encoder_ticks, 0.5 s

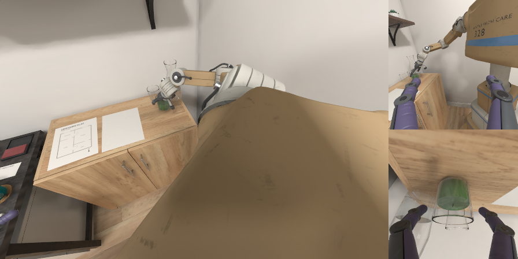R joints 17 65 -21 86 -42 -45 16, 454 -618 75, 51 -40 -76, 62 78 0, 103, tips 0 -60 146, 0 59 147. L joints 76 30 -87 69 -56 74 110, 349 70 272, -51 -86 -7, -85 52 -9, 126, tips 0 75 146, 0 -74 147. Torso joints 540. Camera 46 -73 603, 22 -59 -78, -94 -35 0
2240,2784,1805,3031,1575,1539,2234,103,0,-60,146,0,59,147,2913,2392,1062,2834,1409,2890,3298,126,0,75,146,0,-74,147,540

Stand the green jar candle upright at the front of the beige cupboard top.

2247,2764,1783,2990,1632,1550,2187,71,0,-47,146,0,38,147,2913,2393,1062,2835,1409,2891,3297,126,0,75,146,0,-74,147,540
